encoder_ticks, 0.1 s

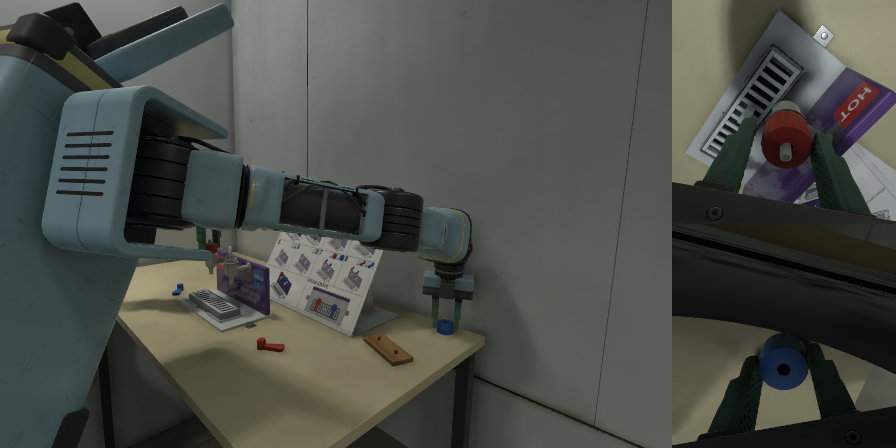R joints 105 49 -88 40 91 -76 -11, 595 -559 22, 1 0 -100, 3 -100 0, 36. L joints 120 24 -87 93 91 -93 158, 524 81 171, 0 0 -100, 100 -2 0, 45. Torso joints 378. Base. Camera -263 -608 376, 92 36 -14, 37 -93 1
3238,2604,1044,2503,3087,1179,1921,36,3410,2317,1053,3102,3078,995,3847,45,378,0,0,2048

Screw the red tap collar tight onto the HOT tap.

3236,2604,1044,2502,3087,1180,1920,23,3402,2317,1062,3103,3073,989,3649,24,378,0,0,2048
